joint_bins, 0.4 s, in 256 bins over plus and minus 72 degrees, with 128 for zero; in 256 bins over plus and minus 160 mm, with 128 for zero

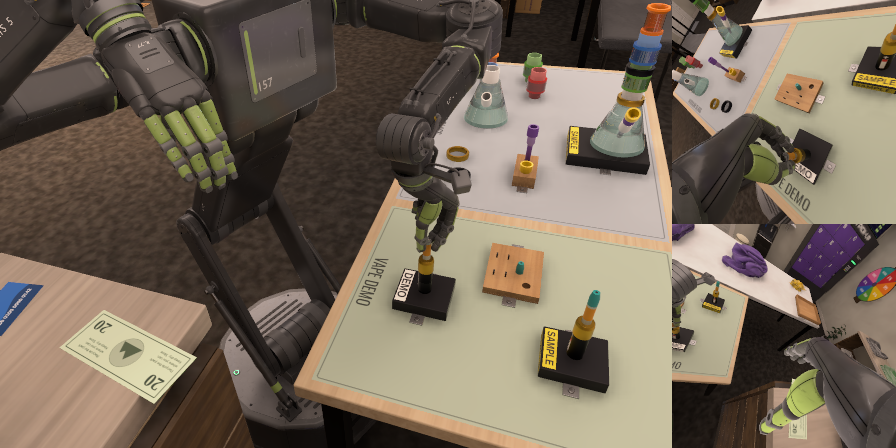R joints 116 85 -69 127 95 -98 43, 340 -339 428, 0 0 -100, 100 0 0, 96, tips 15 -12 123, 21 106 124, 4 106 125, -13 107 122, -28 104 102. L joints 89 3 -102 83 84 -98 163, 451 -18 138, -4 -27 -96, -12 -95 27, 9, tips 15 -35 125, 24 -58 126, 6 -60 125, -10 -40 66, -22 -39 60. Torso joints 468. Base. Camera 838 -587 738, -57 53 -63, 72 69 -7

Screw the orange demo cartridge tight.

128 128 128 128 128 128 128 255 128 128 128 128 128 128 128 128 128 128 128 128 128 128 128 133 136 122 144 112 145 72 0 129 118 124 127 131 126 128 132 125 128 128 126 129 127 126 127 128 128 128
